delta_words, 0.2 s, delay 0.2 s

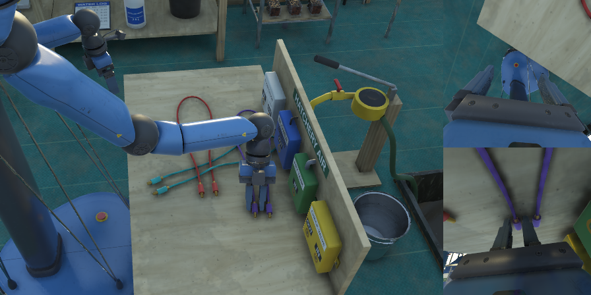R 140 1047 724, 0 88 -48, 100 0 1, 25. L -317 972 1131, 12 99 5, 51 -2 -86, 94. Base. Camera 1864, 3 75 66, 100 -5 0

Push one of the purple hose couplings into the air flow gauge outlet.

R down 1 tipaway 0 close 25 L right 0
